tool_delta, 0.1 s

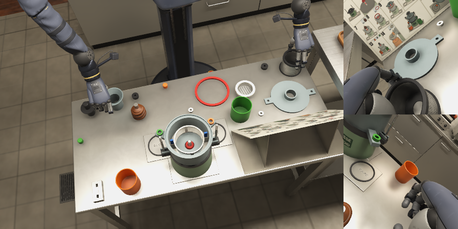R -340 1007 592, 0 100 0, 32 0 -95, 17, tips 17 24 107, 17 70 108, 6 44 74, -10 40 66, -22 39 59. L 435 1100 850, 0 100 0, -18 0 98, 92, tips 15 5 124, 24 -102 125, 6 -101 125, -10 -40 65, -21 -39 59. Base. Camera 1178, -8 88 47, 100 9 0

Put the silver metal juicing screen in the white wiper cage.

R500500500t500500500i500500500m500500500r500500500l500500500 L500500499500500500484t501475502i499512503m500511501r500500497l501500497 B500500500
